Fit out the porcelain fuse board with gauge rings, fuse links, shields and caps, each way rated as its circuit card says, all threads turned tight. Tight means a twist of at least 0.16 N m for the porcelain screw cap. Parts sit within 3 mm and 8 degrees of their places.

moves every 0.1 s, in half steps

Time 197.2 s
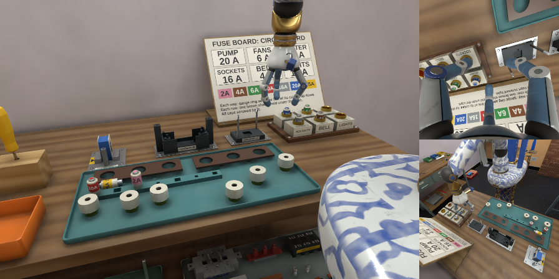C525 R549560445500600501415500553067t500458646i536521647m465520647e547460371

R409500443498518500500
R407500443498518500500e455492453
R407498441498518500500e454496451
R407500441498516500500e457498454
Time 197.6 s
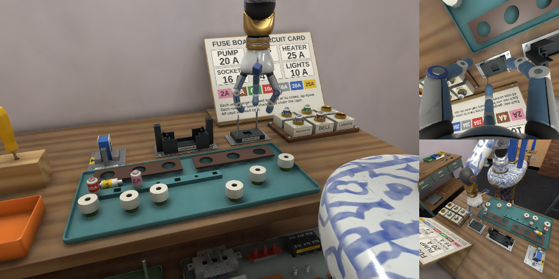C525 R532560434500600500422500563066t500459647i536521647m465520647e538458361

R409500443498516500500
R407500443500518500500
R405500443500518500500
R405500442498518500500
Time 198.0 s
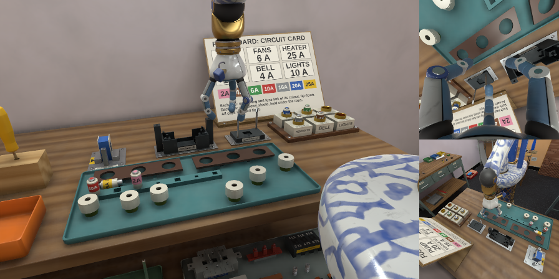C525 R510560421500600501432500573066t500459647i536521647m465520647e530457352

R409500443498518500500
R407500443500518500500e461518455
R407500443500518500500e462522457
R407500443500518500500e465522461
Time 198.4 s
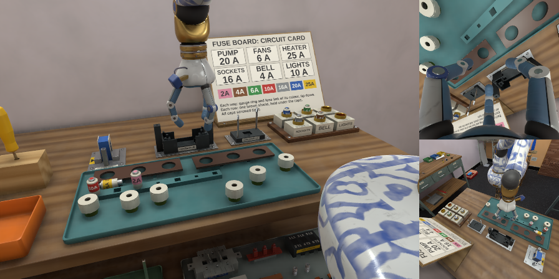C525 R490560409500600500443500582066t500459647i536521647m465520647e522461343

R407498443500516500500e468522466
R408500445500514500500e468528468
R410502445500514500500e469532472
R410506445498514500500e468538476
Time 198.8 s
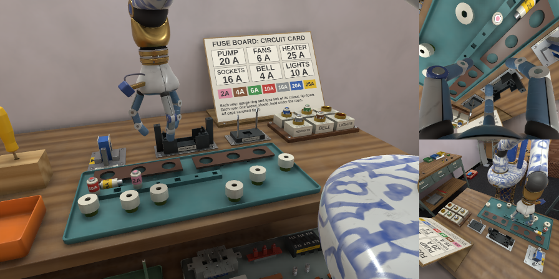C525 R470560397501600500452500588066t500459647i536521647m465520647e515467336

R407508443498516500500
R408516445500518502500
R412524448500520502500
R426534455500522502500
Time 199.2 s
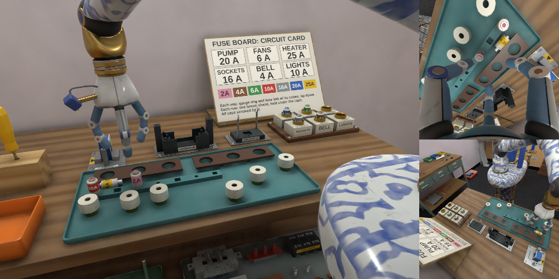C525 R451564386501600500464500593066t500459647i536521647m465520647e508477333

R443544468500522502500
R467542483500518502500
R487532495500510502500
R498520500500504502500
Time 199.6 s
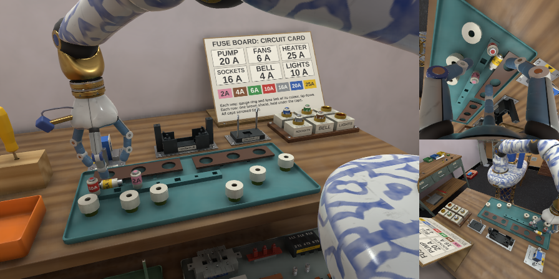C525 R443572381500600500476500597066t500459647i536521647m465520647e505486333

R500510502
hold
hold
hold
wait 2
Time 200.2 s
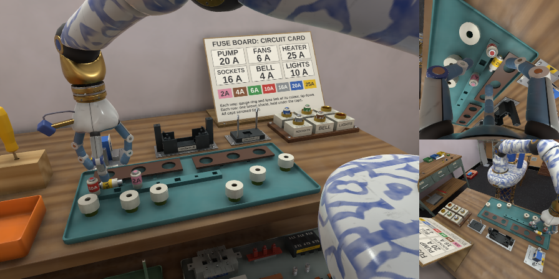C525 R443573381500600500476500597066t500459647i536521647m465520647e505487333

R500516500500502500500
R500534498
R500542498
R500540500
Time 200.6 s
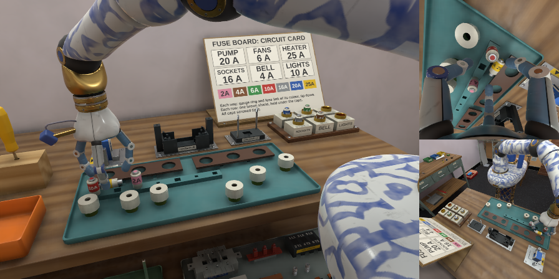C525 R442579381500600500477500597066t500459647i536521647m465520647e504490333

R500532500
R500524500
R500518500
R502514500
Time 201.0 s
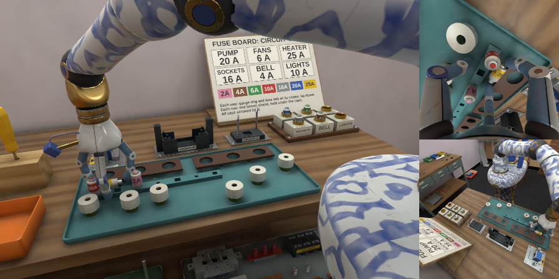C525 R442585381500600500477500597066t500459647i536521647m465520647e503493334

R500510500
hold
hold
Rt500504500i498498500m503499500
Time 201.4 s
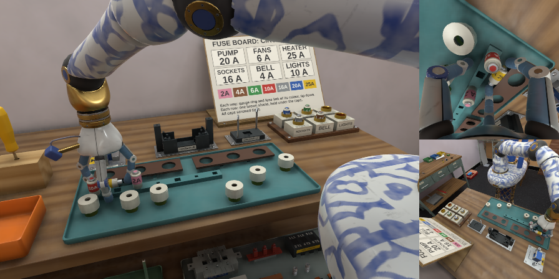C525 R442586381500600500477500597066t500459647i536521647m465520647e503494334

Rt500506500i493496500m504498500
Ri491495500m504498500
Rt500506500i495497500m504497500
Rt500502500i499500500m501500500
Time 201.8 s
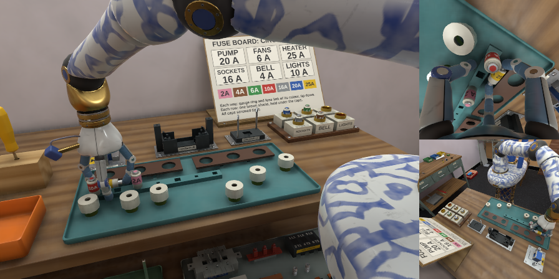C525 R442586381500600500477500597055t500466647i531517647m467518647e503494334

Rt500504499i496498499m505497499
Rt500506498i491495497m510495497
Rt500508497i488494496m512494496
hold
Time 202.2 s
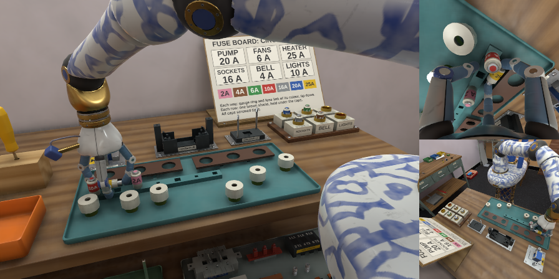C525 R442586381500600500477500597048t500472645i530514646m469515646e503494334

hold
Rt500502499m512497497
Rt500501500i488498497m512498497
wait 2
Ri488499497
hold
Rm512499498
hold
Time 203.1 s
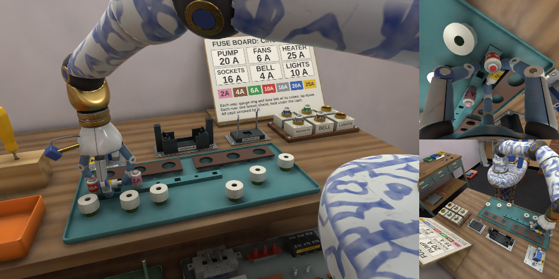C525 R442586381500600500477500597047t500473645i530513646m469514646e503494334

hold
Rm513499497
Ri487500497
hold
hold
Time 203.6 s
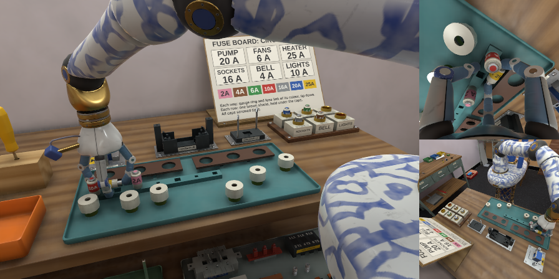C525 R442586381500600500477500597047t500473645i530514646m469515646e503494334

R502494500
R502486500i488499497
R500472500i489497497m511497497
R500460500e503482493
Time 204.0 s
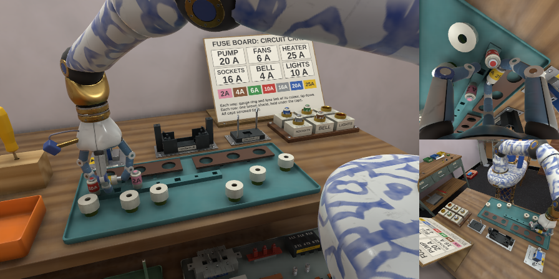C525 R442582381500600500477500597046t500474645i530514646m469515646e503492334

R502446500e502476491
R508438500m511497497
R530442497500496500500
R556456494500492498500
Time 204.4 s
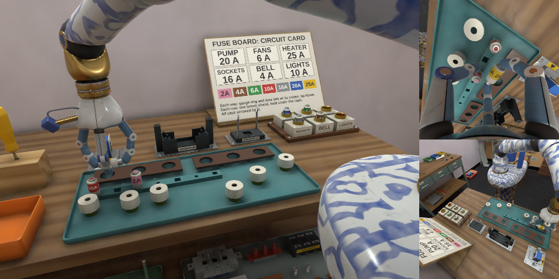C525 R446570380499600500475499597046t500474645i530513646m469514646e505483331

R577478489500488498500
R588494488498486498500
R594500489498484498500
R594500489500484498500e532440478
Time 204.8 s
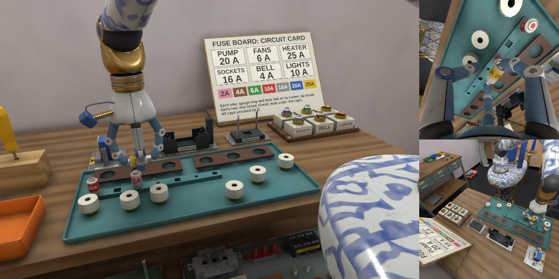C525 R462569379499600500467500594046t500474645i530513646m469514646e512468325

R594500489498486498500e531448485
R594500491495486497500
R594500491495486495500
R592502491495484495500
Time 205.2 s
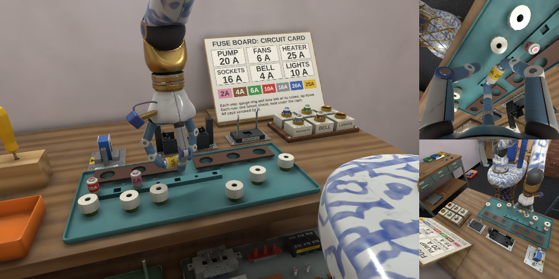C525 R484568376501600497456503590046t500474645i530513646m469514646e519457324

R584512491493484495500
R574524493493486495500
R554540496493492495500
R532550497495496495500
